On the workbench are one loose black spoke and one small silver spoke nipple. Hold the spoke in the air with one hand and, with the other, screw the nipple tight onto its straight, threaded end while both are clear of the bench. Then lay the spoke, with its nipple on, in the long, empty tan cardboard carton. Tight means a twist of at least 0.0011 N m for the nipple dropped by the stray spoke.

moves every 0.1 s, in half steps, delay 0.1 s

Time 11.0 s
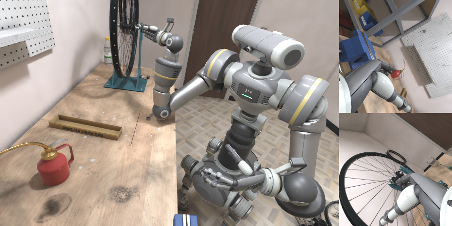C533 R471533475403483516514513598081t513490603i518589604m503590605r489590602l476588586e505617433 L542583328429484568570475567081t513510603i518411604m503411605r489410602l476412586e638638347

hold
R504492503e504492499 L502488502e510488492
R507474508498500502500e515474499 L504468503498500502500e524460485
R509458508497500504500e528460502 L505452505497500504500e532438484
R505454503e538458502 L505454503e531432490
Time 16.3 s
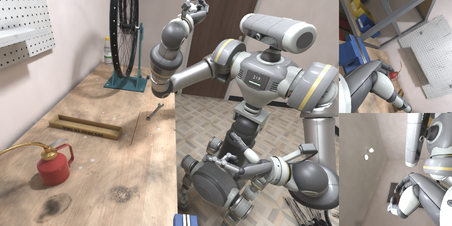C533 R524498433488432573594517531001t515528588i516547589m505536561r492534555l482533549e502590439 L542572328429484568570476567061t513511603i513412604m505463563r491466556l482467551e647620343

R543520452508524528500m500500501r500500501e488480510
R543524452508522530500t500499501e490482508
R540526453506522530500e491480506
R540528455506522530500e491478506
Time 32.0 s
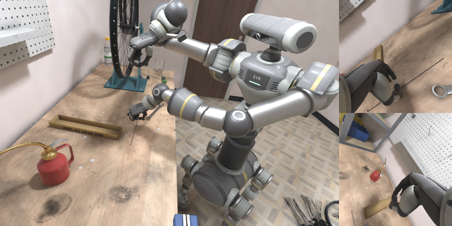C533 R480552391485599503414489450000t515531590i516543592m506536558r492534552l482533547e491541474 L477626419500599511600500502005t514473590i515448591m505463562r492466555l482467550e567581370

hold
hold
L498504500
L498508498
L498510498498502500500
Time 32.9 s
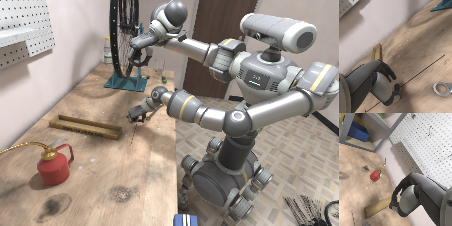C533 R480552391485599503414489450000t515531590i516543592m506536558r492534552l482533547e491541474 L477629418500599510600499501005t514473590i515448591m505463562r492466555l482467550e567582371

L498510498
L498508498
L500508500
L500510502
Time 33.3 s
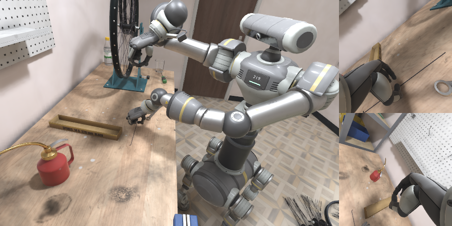C533 R480552391485599503414489450000t515531590i516543592m506536558r492534552l482533547e491541474 L476631417500599510600500500005t514473590i515448591m505463562r492466555l482467550e567583371

L500510500
L500510500
L500510498
L500510500
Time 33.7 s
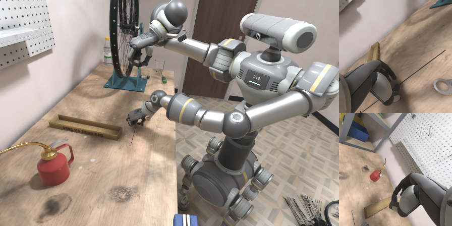C533 R480552391485599503414489450000t515531590i516543592m506536558r492534552l482533547e491541475 L476633417500599510600500500005t514473590i515448591m505463562r492466555l482467550e567584372

L500510500
L500508500
L500504500
L500504500
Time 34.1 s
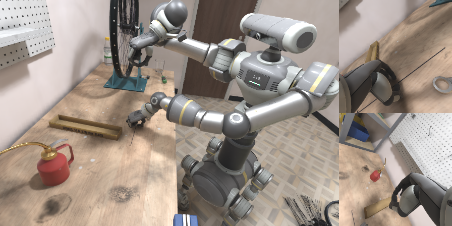C533 R480552391485599503414489450000t515531590i516543592m506536558r492534552l482533547e491541474 L476635417500599510600500500005t514473590i515448591m505463562r492466555l482467550e568585372

L500506500
L500506500
L500504500
L500506500
L500508500t500500501
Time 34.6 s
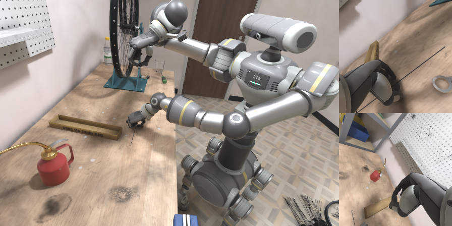C533 R480552391485599503414489450000t515531590i516543592m506536558r492534552l482533547e491541475 L476636417500599510600500500005t514473590i515448591m505463562r492466555l482467550e568586373

L500500500
Li499500501
Lt500501501
hold
hold
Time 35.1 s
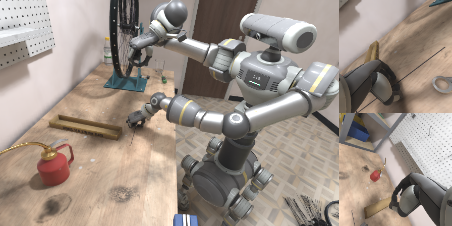C533 R480552391485599503414489450000t515531590i516543592m506536558r492534552l482533547e491541474 L476635418500599510600500500005t514473590i515448592m505463562r492466555l482467550e568586373

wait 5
Lt501502501
hold
hold
Lt500497500i501503500
L502504500t500496500i501505500
hold
L502506500t499497500i500505500
Lt499498500i500505500
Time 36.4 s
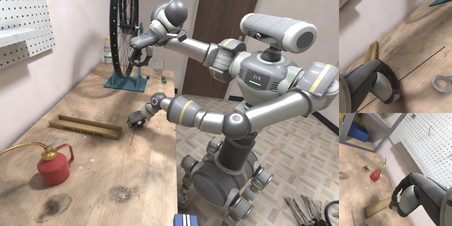C533 R480552391485599503414489450000t515531590i516543592m506536558r492534552l482533547e491541474 L477636418500599510600500500000t515470590i516452591m505463562r492466555l482467550e568586373

Lt499498500
Lt500497500i500503500
L500506500
Lt500497501
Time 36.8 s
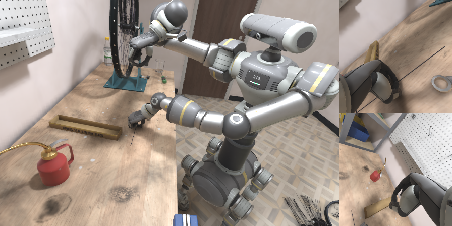C533 R480552391485599503414489450000t515531590i516543592m506536558r492534552l482533547e491541474 L477636418500599510600500500000t514468590i516456591m505463562r492466555l482467550e568586372

Lt500501500i500500501
Lt500499499i500502499m500500499r500500499l501500499
Lm500500497r500500498l501500498
L500504500r500500497
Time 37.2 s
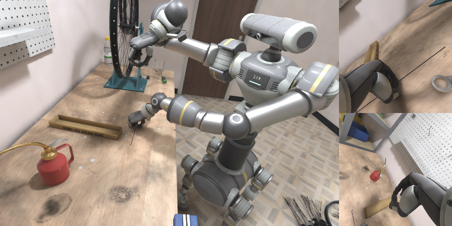C533 R480552391485599503414489450000t515531590i516543592m506536558r492534552l482533547e491541474 L477636418500599510600500500000t514467590i516457591m505464562r492466555l482467550e568586373

Lm500500497l500500498
hold
hold
L500506500m500500499r500499499l500499499
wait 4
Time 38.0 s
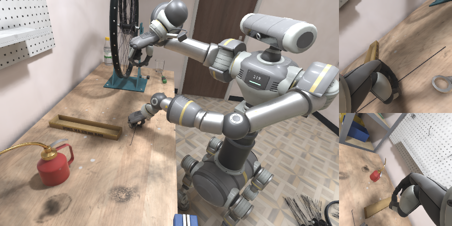C533 R480552391485599503414489450000t515531590i516543592m506536558r492534552l482533547e491541475 L477636418500599510600500500000t514467589i516457591m506463558r492465552l482466547e568586373

hold
hold
L500504500
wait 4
Ri501497498 L502496500
Rm500500499r500500499 L502486500
L500470498
L502458498r500500499
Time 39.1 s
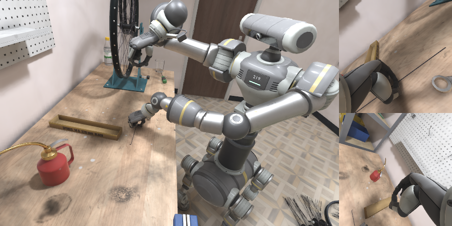C533 R480552391485599503414489450000t515531591i516543592m506536558r492534552l482533547e491541474 L477635417500599510600500500000t514467590i516457591m506463557r492465552l482466547e568586372

L506444493e493458474
L508436481503498496500e496448462
L517440450510492492500e508452442
L528450426517488489500e522462425
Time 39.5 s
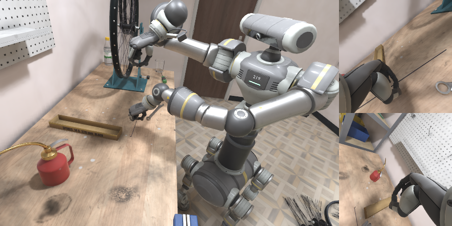C533 R480552391485599502414488450000t515531591i516543592m506536557r492534551l482533547e491541474 L478623415501599511600499501000t514467590i516457591m506463557r492466551l482466547e567578366

L533458411519486486500t501498500e531462419
L534464407522486484500e536466424
L532466407522486484500e541478431
L532466407520484484500
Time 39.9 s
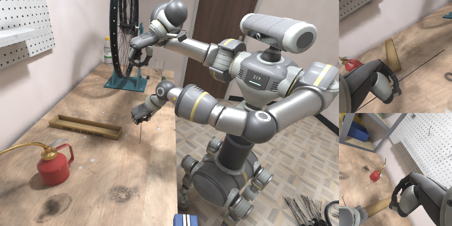C533 R480552391485599502414489450000t515531591i517543592m506536557r492534551l482533547e491541475 L485613398508596526599489510000t515467590i516457591m506463557r492466551l482466547e574569349

L534466407520484484500i500502499
R500502500 L534466405519484486500
R502510498 L534466405521486486500
R505524495502500502500 L534468407522486484500
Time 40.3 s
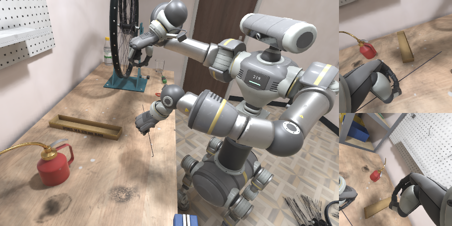C533 R480552391485599502414489450000t515531591i517543592m506536557r492534551l482533547e491541475 L494605377515590542595476519000t515467590i516457591m506463557r492466551l482466547e584568337

R506538491 L531470410520486484500
R508548489501498504500 L530470416517486485500
R511556488501498506500 L525474430515488489500
R513562486 L520480443512490492500
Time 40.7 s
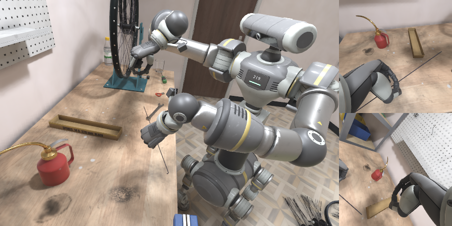C533 R481560389483598503415487449000t515531591i517543592m506536557r492534551l482533547e491544474 L502597358518580557589462525000t515467590i516457591m506463557r492466551l482466547e592567330

R511556488501500504500t501502499i500498498l501501499 L515486458509494494500
R508548489 L510490471505496495500
R508534493502498502500 L505494487
R505524497
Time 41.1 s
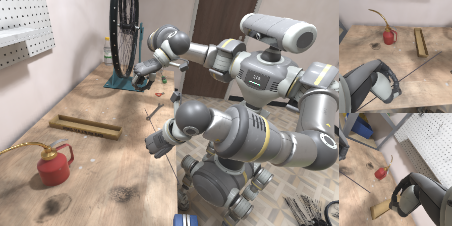C533 R484572387480598504415485449000t515531590i516543591m506536557r492534551l482534546e490548473 L505594349519575564586456526000t515467590i516457591m506463557r492466551l482466547e595566328

R502512498 L500500500
hold
hold
R500500500
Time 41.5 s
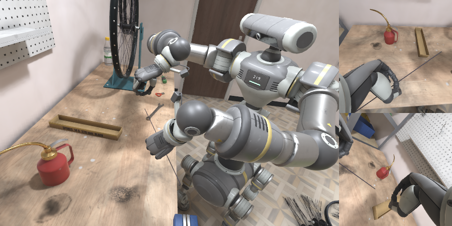C533 R484575386479598504416484448000t515531591i516543591m506536557r492534551l482534546e490550472 L506593348519575564586456527000t515467590i516457591m506463557r492466551l482466547e595566327

hold
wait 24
Lt499498499
hold
hold
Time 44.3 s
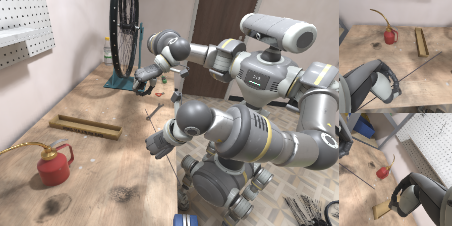C533 R484575386479598504416484448000t515531591i516543591m506536557r492534551l482534546e490550472 L506593348519575564586456527000t514467590i516457591m506463557r492466551l482466547e595566327

hold
hold
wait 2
R503504496498502500500t500504498i501497498m500501499
R504510493494502499500i501496498m500501498r500501499l500500499
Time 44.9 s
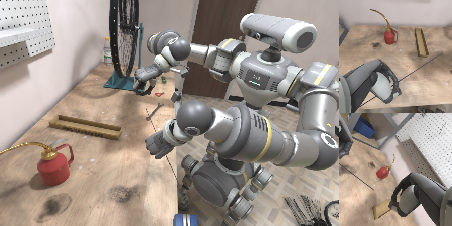C533 R484575386479598504416484448000t515531591i516543591m506536557r492534551l482534546e490550472 L506593348519575564586456527000t514467590i516457591m506463557r492466551l482466547e595566327

R506518489492500498500r500501498
R509522488493502496500m500500498
R509522486493502496500l500501499
R509518486493502496500r500500499
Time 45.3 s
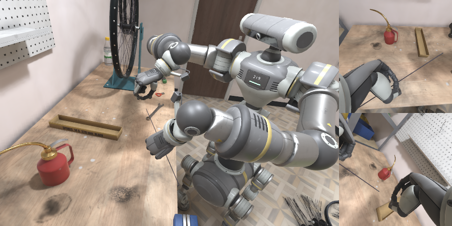C533 R486579384481598500415483450000t515531590i517543591m506537555r492535549l482534545e490552471 L506593348519575564586456527000t514467590i516457591m506463557r492466551l482466547e595566327

R506514489495502497500
R504510493496500499500
R503506496496500499500
hold
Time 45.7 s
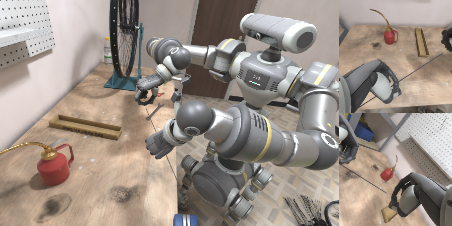C533 R487582381483598496414483452000t515531590i517543591m506537555r492535549l482535544e490554470 L506593348519575564586456527000t514467590i516457591m506463557r492466551l482466547e595566327

R500500502
hold
hold
hold
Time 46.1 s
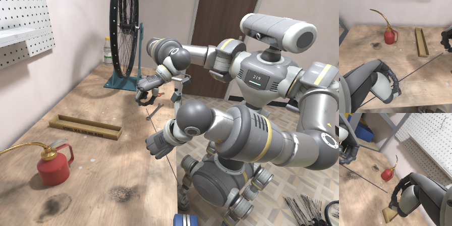C533 R488582381483598495414483452000t515531590i517543591m506537555r492535549l482535544e490554470 L506593348519575564586456527000t514467590i516457591m506463557r492466551l482466547e595566327

R500500498
hold
R502502498
R502502498502500500500
R502502498
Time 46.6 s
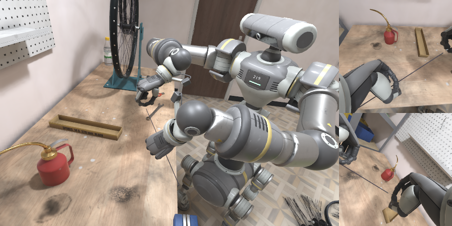C533 R488582381483598495414483452000t515531590i517543591m506537555r492535549l482535544e490554470 L506593348519575564586456527000t514467590i516457591m506463557r492466551l482466547e595566327

R500500498
R500500498
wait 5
R502502498
R503502496
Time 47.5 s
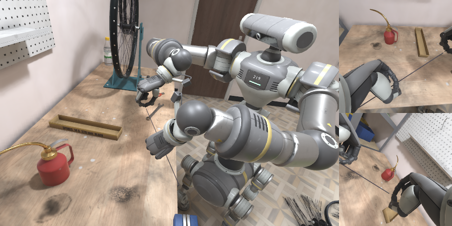C533 R488582381483598496414483452000t515531590i517543591m506537555r492535549l482535544e490554469 L506593348519575564586456527000t514467590i516457591m506463557r492466551l482466547e595566327

hold
R501500496
hold
hold
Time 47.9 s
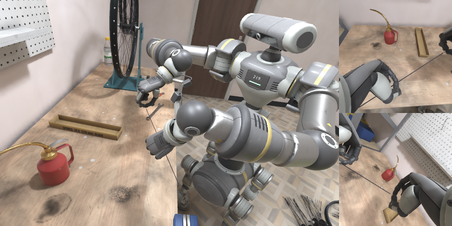C533 R488583380483598496414483452000t515531590i517543591m506537555r492535549l482535544e490554468 L506593348519575564586456527000t514467590i516457591m506463557r492466551l482466547e595566327

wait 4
R502500498
hold
hold
R500502498
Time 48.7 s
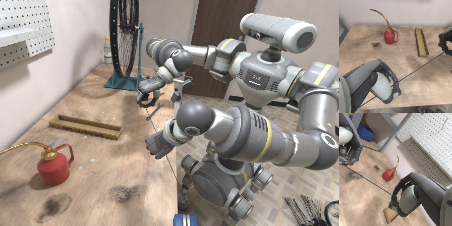C533 R489583380483598496414483452000t515531590i517543591m506537555r492535549l482535544e490554468 L506593348519575564586456527000t514467590i516457591m506463557r492466551l482466547e595566327

hold
hold
R500500498
hold
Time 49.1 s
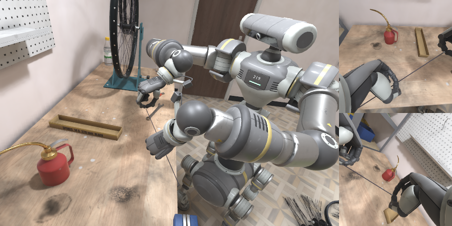C533 R489583379483598496414483452000t515531590i517543591m506537555r492535549l482535544e490554468 L506593348519575564586456527000t514467590i516457591m506463557r492466551l482466547e595566327

hold
R500500498
hold
R502500498
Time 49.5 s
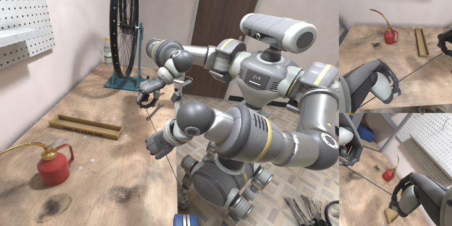C533 R489583379483598496414483452000t515531590i517543591m506537555r492535549l482535544e490554467 L506593348519575564586456527000t514467590i516457591m506463557r492466551l482466547e595566327

hold
hold
hold
hold
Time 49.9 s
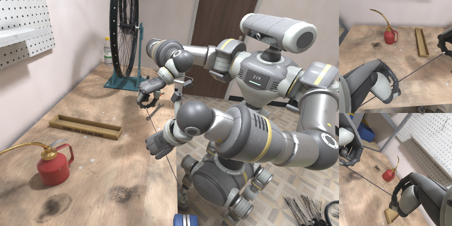C533 R489583379483598496414483452000t515531590i517543591m506537555r492535549l482535544e490554467 L506593348519575564586456527000t514467590i516457591m506463557r492466551l482466547e595566327

hold
Lt501499500i500503498
R498502502
hold
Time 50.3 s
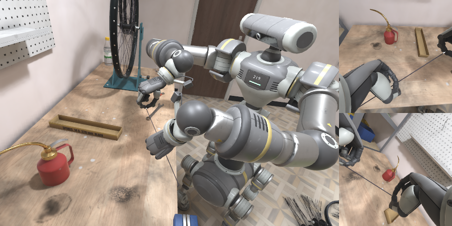C533 R489583379483598496414483452000t515531590i517543592m506537555r492535549l482535544e490554467 L506593348519575564586456527000t514467590i516457591m506463557r492466551l482466547e595566327

R500500502
R500500502
hold
hold
